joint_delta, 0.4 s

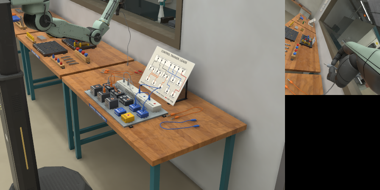R joints -18 59 79 34 -91 -28, 749 372 495, 18 28 -94, 44 84 33, 0, tips 23 42 129, 25 66 131, 8 54 76, -13 52 67. Torso joints 651. Base. Camera -429 -1843 1078, 48 76 -44, 85 -53 1

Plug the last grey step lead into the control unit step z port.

Rt500505498i501494497m500500501r500500500 B500500500
